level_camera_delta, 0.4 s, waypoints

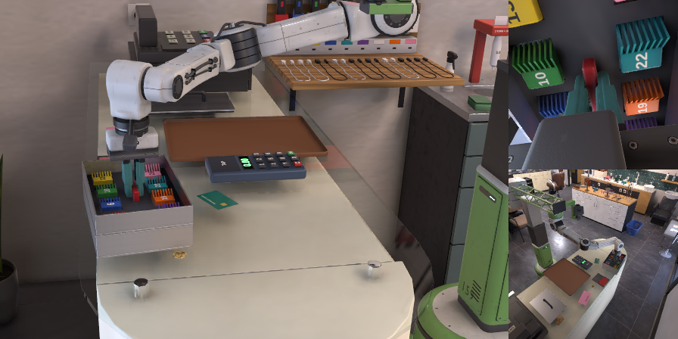R -224 585 1285, 0 100 0, 95 0 31, 12. Base. Camera 1660, 1 38 92, 100 -3 0

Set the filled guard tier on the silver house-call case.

R501500500500499500512 B500500500
